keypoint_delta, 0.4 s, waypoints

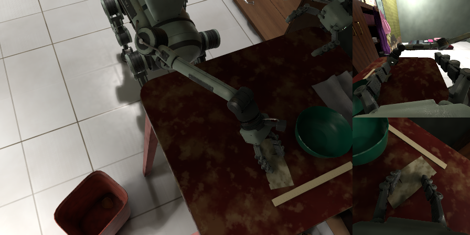R 336 868 309, 55 71 -43, -62 0 -78, 60. L 388 648 609, -86 7 -51, -52 -16 84, 116. Camera 1489, 3 89 46, 100 -4 0

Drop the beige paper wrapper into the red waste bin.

R500503500493500492505500507 L500500500
